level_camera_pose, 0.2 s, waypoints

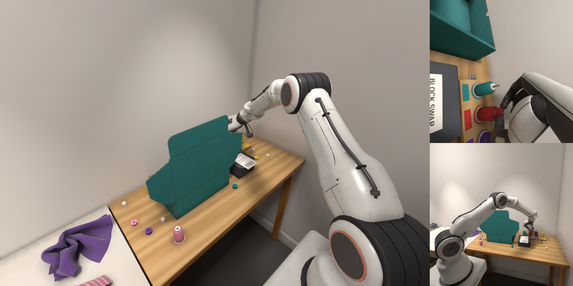R 62 594 958, 6 91 42, -99 1 13, 9, tips 25 44 155, 25 86 157, 9 63 94, -14 60 84, -30 57 76. Base. Camera 675, -1 53 85, 100 1 0
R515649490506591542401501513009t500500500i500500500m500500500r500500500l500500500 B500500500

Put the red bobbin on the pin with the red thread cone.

R516649490506591542401501513000t501503499i501497498m500500499l501500500
